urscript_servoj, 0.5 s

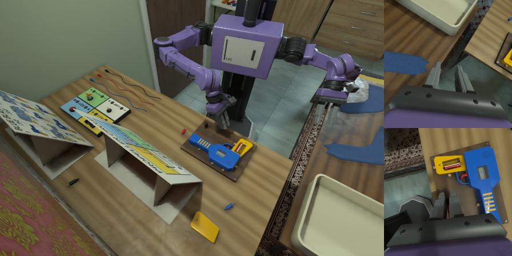R joints 96 24 91 85 79 80 -35, 560 30 86, 14 44 -89, 95 -31 0, 13. L joints 151 108 52 136 36 106 4, 441 401 135, 61 9 -79, 15 -99 0, 36. Torso joints 578. Base. Camera 1100 77 707, -59 -21 -78, -35 94 1
servoj([1.6816, 0.4264, 1.5894, 1.4888, 1.3716, 1.3885, -0.6039]) # right
rq_move(219) # right
servoj([2.6413, 1.8871, 0.9158, 2.3732, 0.6289, 1.8531, 0.0753]) # left
rq_move(157) # left
set_torso([0.578])
set_base([0.000, 0.000, 0.0000])

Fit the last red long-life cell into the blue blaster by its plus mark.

servoj([1.7329, 0.2598, 1.5156, 1.5025, 0.9401, 1.3052, 0.4279]) # right
rq_move(229) # right
servoj([2.6409, 1.8879, 0.9161, 2.3729, 0.6288, 1.8530, 0.0744]) # left
set_base([0.000, 0.000, -0.0001])
